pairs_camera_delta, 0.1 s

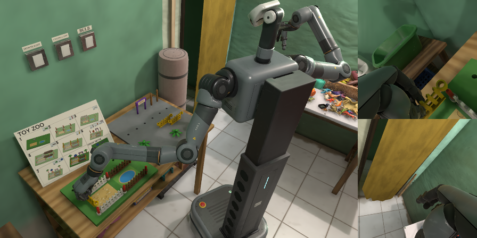R 598 -447 1545, -2 77 64, -9 -64 76, 96, tips 17 -13 122, 29 106 123, 6 107 125, -18 107 121. L -401 330 1136, 0 75 66, 77 -42 48, 0, tips 17 -39 123, 24 -56 124, 6 -52 124, -14 -43 56. Base. Camera 1107, 3 -77 -64

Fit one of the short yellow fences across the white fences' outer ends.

R: position x=+0 y=+0 z=+0 thumb thumb_x=+0 thumb_y=+0 thumb_z=+0 | L: position x=-2 y=+13 z=+12 rotation rx=+1.0 ry=-0.4 rz=-0.4 thumb thumb_x=+1 thumb_y=-21 thumb_z=-8 index index_x=-1 index_y=+10 index_z=-4 middle middle_x=+0 middle_y=+13 middle_z=-7 ring ring_x=+0 ring_y=+0 ring_z=+0 | base forward=+0 left=+0 turn_left=+0.0
